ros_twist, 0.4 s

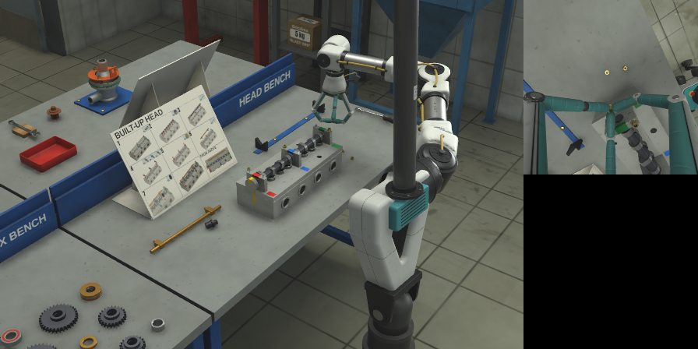R 624 -525 120, -1 0 -100, -53 85 1, 5, tips 0 -9 166, 8 5 167, -8 5 167. Base. Camera -750 1268 1388, 58 -61 -54, -73 -69 -2

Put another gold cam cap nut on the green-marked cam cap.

twist: {linear: {x: 0.054, y: 0.095, z: 0.021}, angular: {x: 0.00, y: 0.01, z: 1.70}}
gripper: {position: 0.000}
thumb: {thumb_x: 0.000, thumb_y: 0.000, thumb_z: 0.000}
index: {index_x: 0.000, index_y: 0.000, index_z: 0.000}
middle: {middle_x: 0.000, middle_y: 0.000, middle_z: 0.000}
cmd_vel: {linear: {x: 0.000, y: 0.000}, angular: {z: 0.000}}
